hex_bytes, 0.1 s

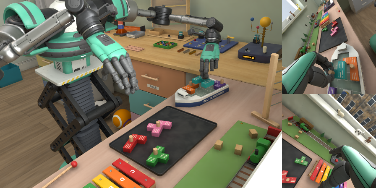R -84 301 669, 0 100 0, 75 0 -66, 96, tips 15 -12 123, 21 106 124, 4 106 125, -13 107 122, -28 104 102. L 248 490 1099, 1 100 -4, 39 3 92, 5, tips 15 -36 124, 24 -57 125, 6 -54 126, -10 -43 56, -22 -42 51. Base. Camera 591, -4 46 89, 100 8 0

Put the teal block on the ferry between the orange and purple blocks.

800800800800800800000800800800800800800800800800800800800800800800806803843800800800FFF800800800800800800800800800800800800800800800800800800
